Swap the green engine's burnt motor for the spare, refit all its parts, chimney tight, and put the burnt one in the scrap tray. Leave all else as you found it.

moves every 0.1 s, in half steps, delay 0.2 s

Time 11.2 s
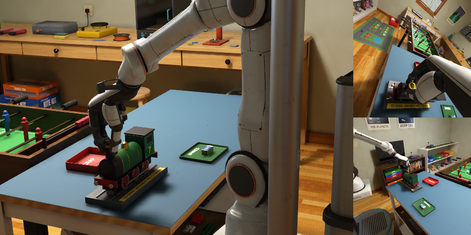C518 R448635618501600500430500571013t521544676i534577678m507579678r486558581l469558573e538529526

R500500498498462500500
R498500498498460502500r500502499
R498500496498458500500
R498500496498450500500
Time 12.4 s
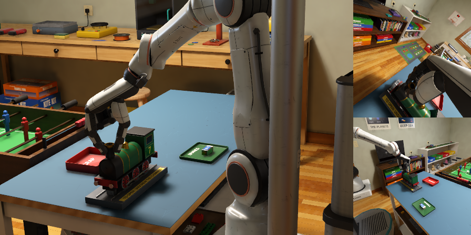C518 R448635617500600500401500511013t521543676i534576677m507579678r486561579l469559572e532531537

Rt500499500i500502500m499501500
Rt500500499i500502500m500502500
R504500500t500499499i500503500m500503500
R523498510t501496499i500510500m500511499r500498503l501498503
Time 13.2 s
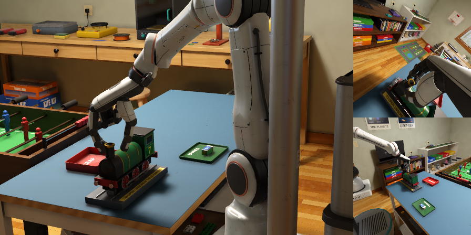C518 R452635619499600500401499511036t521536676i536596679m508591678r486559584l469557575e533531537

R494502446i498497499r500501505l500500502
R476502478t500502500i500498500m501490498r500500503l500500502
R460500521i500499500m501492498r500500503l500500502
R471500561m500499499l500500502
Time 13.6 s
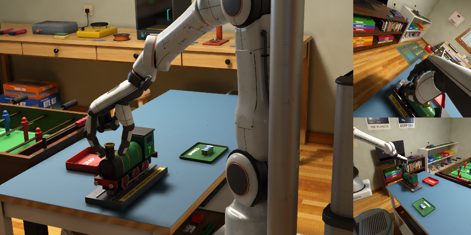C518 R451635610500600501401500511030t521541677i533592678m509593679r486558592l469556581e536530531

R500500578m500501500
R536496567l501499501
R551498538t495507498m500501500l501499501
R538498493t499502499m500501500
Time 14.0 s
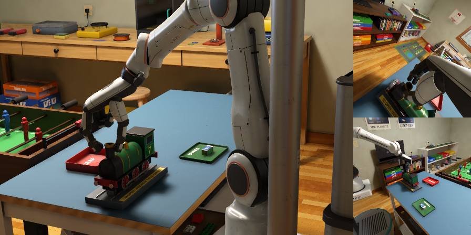C518 R448635623500600500401500511031t523539677i533591678m509590678r486558594l469556584e530531540

R511498461
R498500446
R497502436
R499502438i501490498
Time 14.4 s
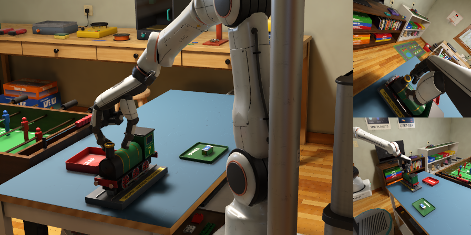C518 R453635622499600500401499512031t521542676i533599679m509591678r486557594l470555584e532531539

R493502444i500492498m500496499
R476502478i500498500m500490498
R459498519i500501501m500492498
R473500558m500499500
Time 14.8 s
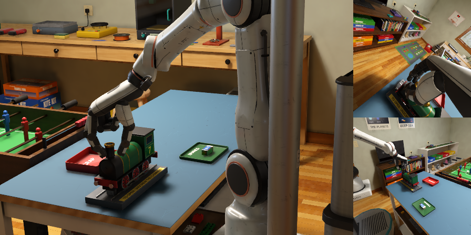C518 R450635611500600501401500511027t521542676i534589677m509592678r486557594l470555584e535530532

R500500578i500501500
R534498567t496503500
R549498538t496506499m500501500
R538498493t500501500
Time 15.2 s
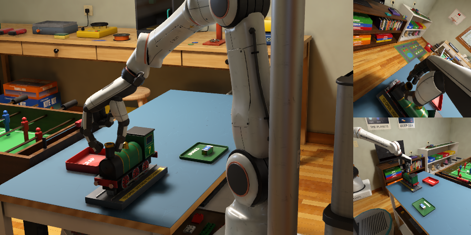C518 R448635623500600500401500511030t522539677i534590678m509590678r486557594l470555584e530531540

R511498461
R497500444
R497502434
R499502438i500490498
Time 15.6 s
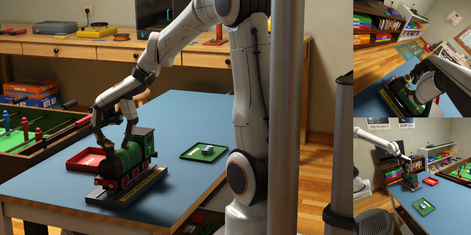C518 R453635622499600500401499512031t521542676i533598679m509591678r486557594l470555584e532531539

R494502446i499493498
R476502478i500499500m500490497
R459498519m500492497
R471500559i500502501m500498500
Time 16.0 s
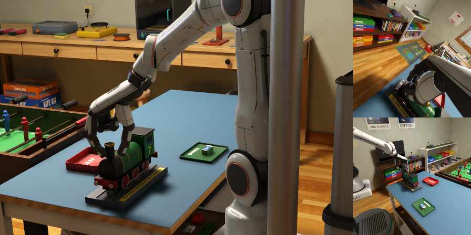C518 R450635611500600501401500511027t521542676i534589677m509592678r486557594l470555584e535530532

R501500580m500501501
R536498567m500502501
R551498538t495507499
R535498491t499502500
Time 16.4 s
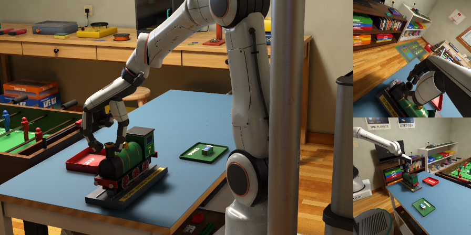C518 R449635624500600500401501511029t522540677i534591678m509590678r486557594l470555584e530532542

R511498461
R497500444
R497502434
R497502440i500490498
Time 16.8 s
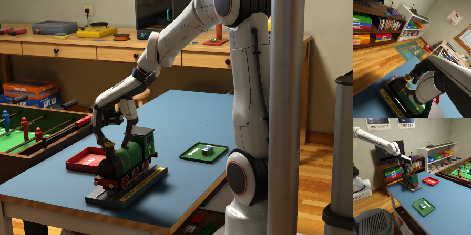C518 R453635622499600501401499512031t521542677i533599680m509591678r486557594l470555584e532531539

R493502444i499492498
R476502476i500498499m500490497
R459498519i500501500m500492498
R471500561t501500500m500499500
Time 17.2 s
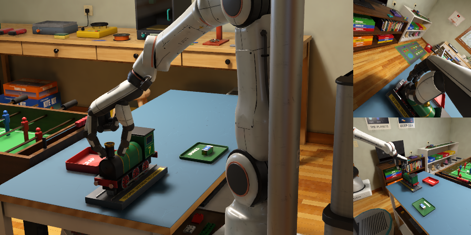C518 R451635610500600501401500511027t521542677i534589678m509593679r486557594l470555584e536530531

R500500578
R534498567t496502499i500501500m500502500
R549498538t495507498m500501500
R540498493t499502499
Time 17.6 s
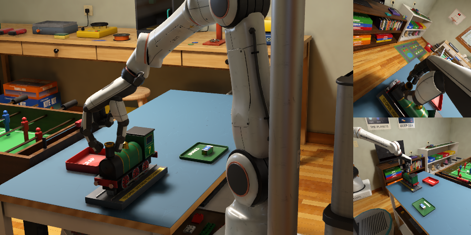C518 R448635623500600500401501511030t523539677i534590678m509590678r486557594l470555584e530531540

R513498461
R496500446t500499500
R495502434i501494499
R499502440i500490498
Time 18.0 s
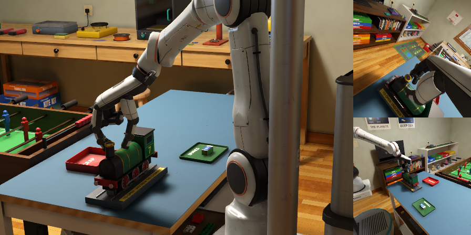C518 R453635622499600501401499512031t521543676i533599679m509591678r486557594l470555584e532531539

R493502444i499492499
R476504476i500499500m500490498
R459500519m500492498
R471498561i500502500m500499499
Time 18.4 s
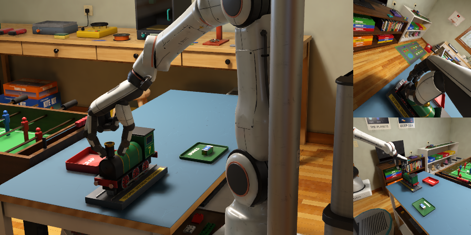C518 R451635610500600501401500511028t521542676i534589678m509593678r486557594l470555584e536530531

R500498578m500501500
R534498567t496503500i500501500
R549498534t496507499
R538498493t500502500m500501500
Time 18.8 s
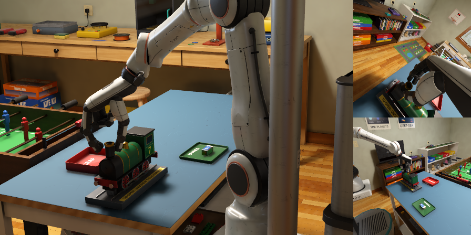C518 R448635623500600500401500511030t522539677i534590678m509590678r486557594l470555584e530531540

R511498461
R498500446t501499500
R495502434i501495499
R487502441i500490498
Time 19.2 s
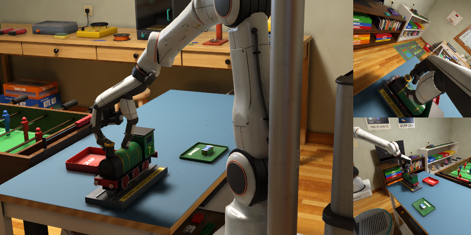C518 R453635622499600501401499512031t521543676i533598679m509591678r486557594l470555584e532531539

R477502446i499493499m501496499
R483502465i500499500m501493498
hold
Ri500502500m499500500
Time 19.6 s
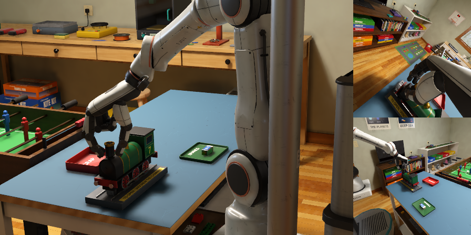C518 R449635610500600500401500511027t522542676i534589678m509592678r486557594l470555584e535530532

hold
R498498502
R487498513
R478500530m501500500
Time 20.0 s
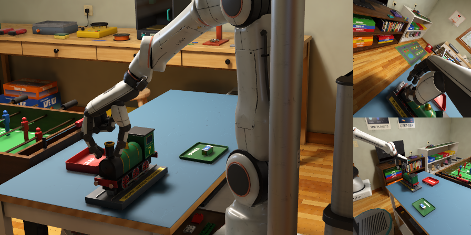C518 R449635610500600500401500511028t522542676i534591678m508591677r486557594l470555584e535530531

R487500557
R506498578
R536498567t494503499
R551500536t494507499
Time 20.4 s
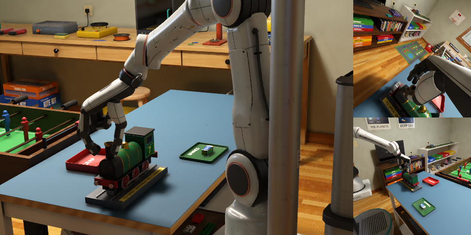C518 R446635618501600499401501511034t528536678i534591678m509591677r486557594l470555584e531531538

R537498491t499502500
R511498461
R496500446i500499500
R497502434
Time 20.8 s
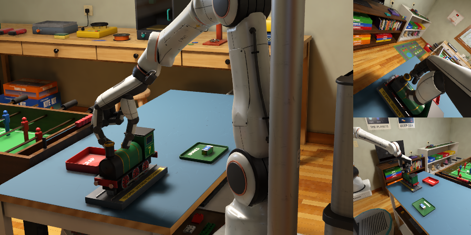C518 R454635624499600501401499511029t520542677i533594678m509591677r486557594l470555584e532531541

R499500440i500490498
R494502446i500493499
R476504480i500499500m499492498
R459500519m499495499
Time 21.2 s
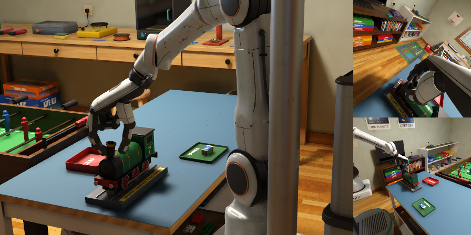C518 R452635612500600501401500511030t521542677i534590678m510596679r486557594l470555584e535530532

R471498561i500502500m500499500
R501498580m500501500
R534498565
R551502532
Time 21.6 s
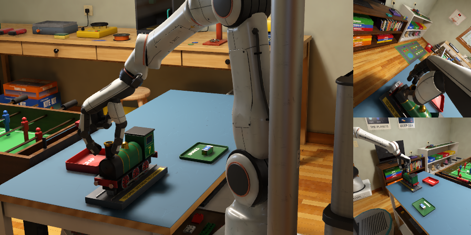C518 R447635619501600500401501511032t524536678i534590678m509590677r486557594l470555584e532531537

R537498491
R513498461
R498500446
R493504442
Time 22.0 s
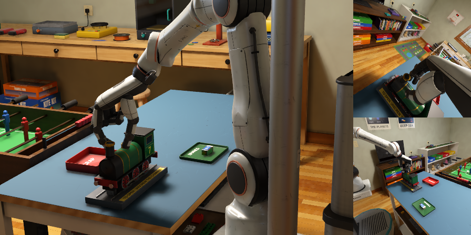C518 R454634623499600501401499511029t521542677i533594678m509591677r486557594l470555584e533531539

R488504473i500492499
R480502504i499494499m501498500
R483502511i500499500
Ri500501500
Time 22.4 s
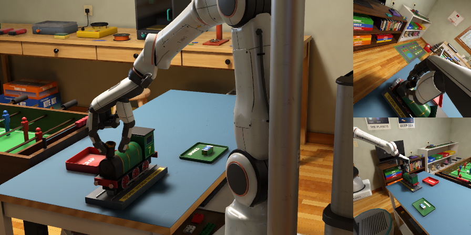C518 R451635617500600500401500511027t521542677i534590678m509591678r486557594l470555584e533530536

hold
R502498500
Rt500503500i500498500m500497500
Rt500505500i500496500m500495500
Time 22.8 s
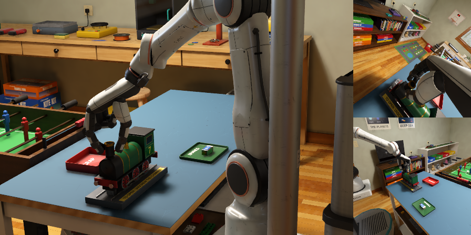C518 R449635618500600500401500511027t521542677i534591678m509591678r486557594l470555584e532531537

R502500498t500505500i500496500m500495500
Rt500505500i500496500m500495500
R500498500t500499500i500496500m500495500
R500498500t500501500i499500500m500499500
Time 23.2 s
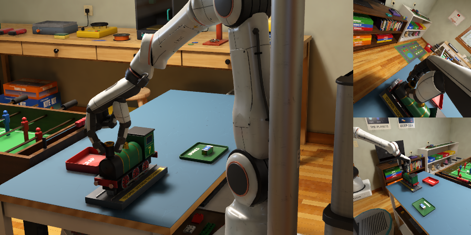C518 R450635618500600500401500511019t521546677i534587678m509586678r486557594l470555584e532531537

Rt501509497i499498499m499498498r500500498l500500499
Rt502517495i499496498m499495497r500500496l501501496
Rt502520493i499492497m499492496r500500496
Rt501518495r500500496l501501496
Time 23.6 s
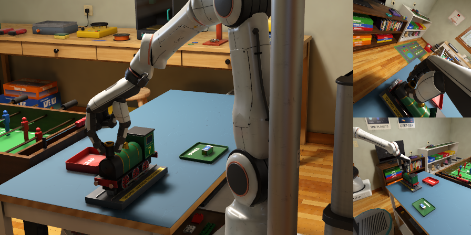C518 R450635618500600500401500511017t521547677i533586678m509584678r486557593l470555584e532531537

Ri499491498r500500496l501501497
Rr500500496l500501497
Rr500501496l500501497
Ri498492497r499501496l500501497
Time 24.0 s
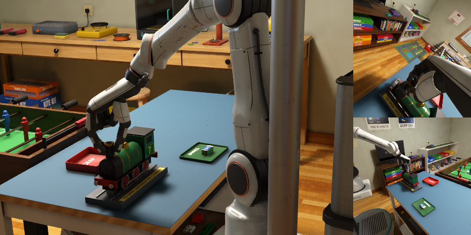C518 R450635618500600500401500511014t521549676i534585678m508584677r486557587l470557578e532531537

R500494500
R500490500t502518494r500501496l500501497
R500488500
R500490500
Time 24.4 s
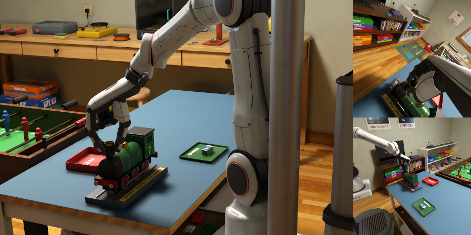C518 R450635618500600500401500511014t521549676i534585678m508583677r486558583l469558575e532531537

R500490500t502517495i498491497r499502498l500501499
R500490500
R502492498
R502496498
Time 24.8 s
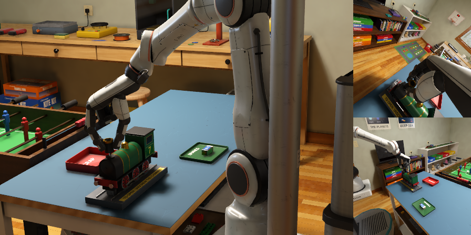C518 R449633618500600500401500511014t521549676i534586678m508583677r486560580l469560572e533531537

hold
hold
R502490500
R500480502
R491474509500504500500
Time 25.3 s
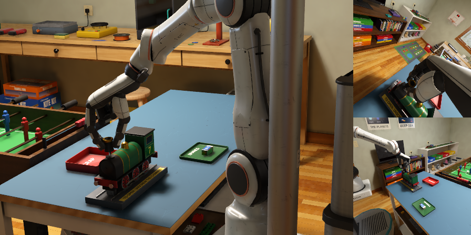C518 R450632618500600500401500511014t521550676i534586678m508583677r486560579l469560572e533530536

R477478516500510500500
R458498530500516500500
R441520543500520500500t501516495i498490497m500494498r500501500
R436542547500522500500
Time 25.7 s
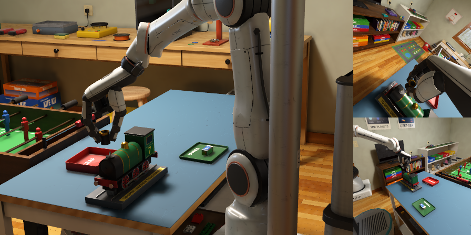C518 R446627621500600500401500516014t521550676i534586678m508583677r486560579l469560572e533530537

R436556547502522502500
R443566543502520502500
R451574536502520502500
R460582529504516502500
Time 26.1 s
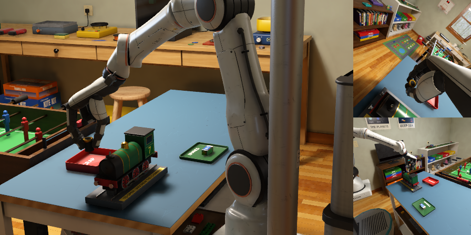C518 R432638631501600499405501531014t520550676i534586678m508583677r486561580l469560572e524534547

R468588523504512504500
R479586516504508504500
R489578507502506502500
R496560502
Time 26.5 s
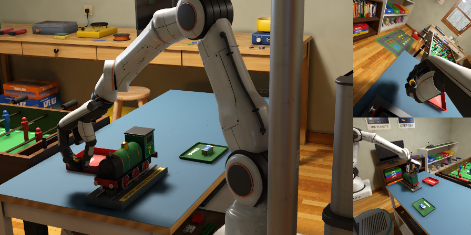C518 R424656637501600499409501541014t520550676i534586678m508583677r486561580l469560572e514540557

R500540500
R502522498
R502512498502500502500
hold
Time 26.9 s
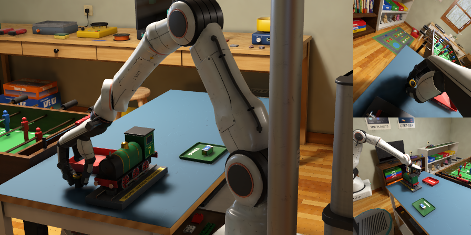C518 R423668638501600499410501543014t520550676i534586678m508583677r486561580l469560572e509544563

hold
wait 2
R502500500t501512496i498492497m500496498
Rt500504499i499497499m500498499
Rt500499500i500501500m500501500
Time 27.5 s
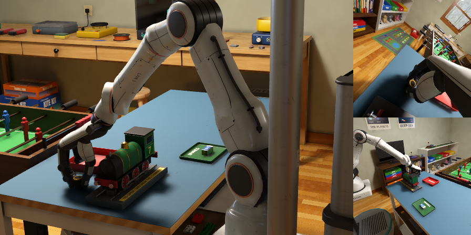C518 R423669638500600500410500543014t520550676i534586678m508584677r486561580l469560572e509544563

Rt500499500i500501500
R500496498t500499500i500502500m500502500
Rt500498500i500502500m500503500
Rt500494500i500506500m500507500r500499502l500499502
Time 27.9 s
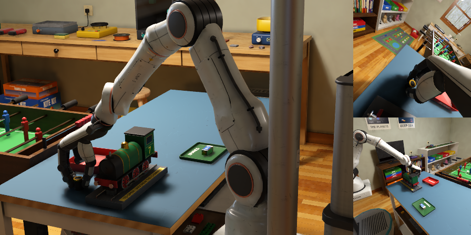C518 R423670638500600500410500543017t520548676i534588678m508585677r486561580l469560572e509544563

R502496500t501488500i500511500m500512500r500500505l500500504
R502490500t501485500i500514500m501515500r500498505l500498505
R502478500t501483500i500516500m501516500r500495506l501497508
R502456498t501483500i500516500m501517500r500497506
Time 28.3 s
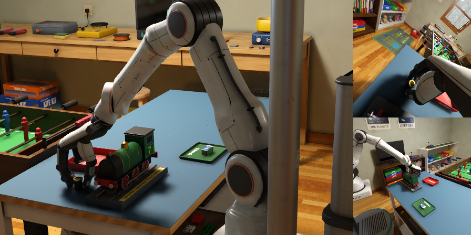C518 R423669638500600500410500543037t520538676i534597678m508595677r486560583l468559575e509544563

R502438498t500486500i500511500m500513500r500498505l501500502
R506420498t500492500l501500502
R510408497r500500503
R520402494
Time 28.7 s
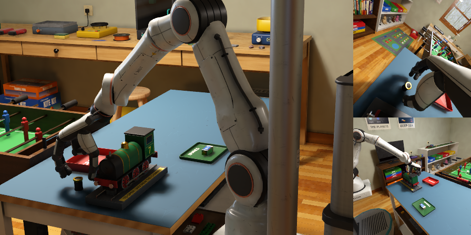C518 R423661638500600500410500543073t521520676i534614678m509614677r486556590l469556582e511542560

R529404490r500501502l500499502
R547416484
R564430477r500501501
R580454471l501500500
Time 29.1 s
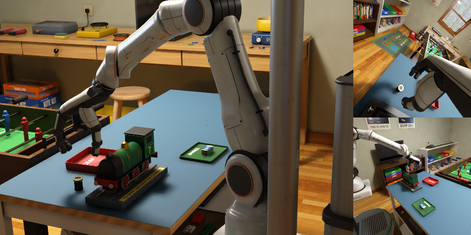C518 R426641637500600501410499543078t521517676i534616678m509616677r486556593l470556584e519536552

R588476469
R586502471
R574518474
R551524482
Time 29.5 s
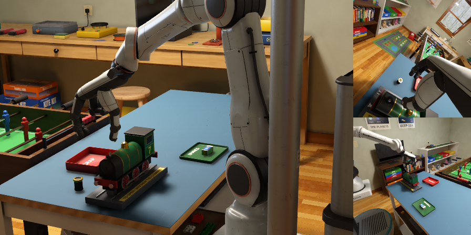C518 R442630631499600501410499543078t521517676i534616678m509616677r486557594l470556585e530531540

R527520490
hold
R504504498
hold
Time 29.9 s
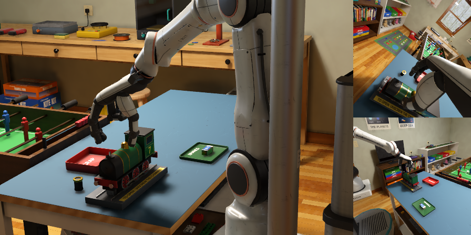C518 R453634627499600501410499543078t521517676i534616678m509616677r486557594l470556585e534530534

hold
R502508500t500503500i500497500m500498500
R500520500t500505500i500495500m500496500
R500536500t500505500i500495500m500496500
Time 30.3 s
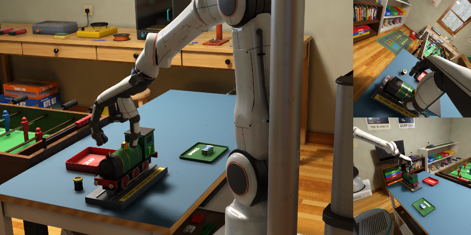C518 R454634627500600500410500543078t521517676i534616678m509616677r486557594l470556585e534530535

R500548500t500504500i500495500m500496500
R500550500t500504500i500495500m500496500
R500542500t500504500i500495500m500496500
R502528500t500504500i500495500m500496500
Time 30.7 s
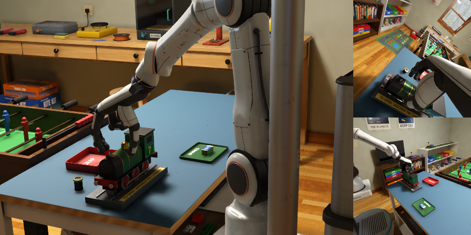C518 R454642627500600500410500543068t521522676i534610678m509612677r486557594l470556585e532531538

R502516500t500504500i500495500m500496500
Rt500504500i500495500m500496500
Rt500504500i500494500m500496500
Rt500499500i500494500m500496501
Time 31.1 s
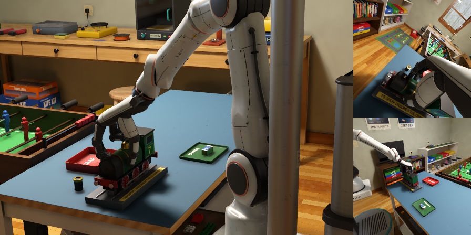C518 R454649628500600500410500543057t521527676i534603678m509607677r486557594l470556585e531531541

Ri500499500m500496501
Rm500495500
R502500498m500494500
Rt500505499i499496499m500498499
